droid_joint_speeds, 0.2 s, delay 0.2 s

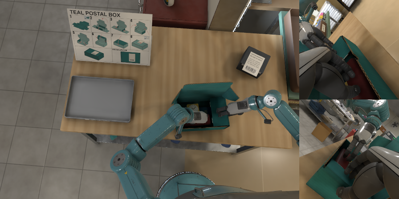R joints 42 35 -43 89 94 -68 -62, 458 -112 75, 1 27 -96, 2 96 27, 31, tips 16 24 124, 21 70 125, 4 70 125. L joints 49 26 -58 98 65 -65 -38, 446 26 60, 16 -1 -99, -1 100 -1, 20, tips 15 -29 124, 20 -62 124, 4 -67 125. Torso joints 363. Base. Camera 183 268 1249, 31 -3 -95, -8 -100 0

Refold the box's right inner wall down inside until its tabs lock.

[0.12, -0.15, -0.28, -0.10, -0.44, -0.08, 0.25, 0.85, 0.000, 0.000, 0.000, 0.000, 0.000, 0.000, 0.000, 0.000, 0.000, 0.00, 0.00, 0.00, 0.00, 0.00, 0.00, 0.00, 0.75, 0.000, 0.000, 0.000, 0.000, 0.000, 0.000, 0.000, 0.000, 0.000, 0.000, 0.000, 0.000, 0.00]
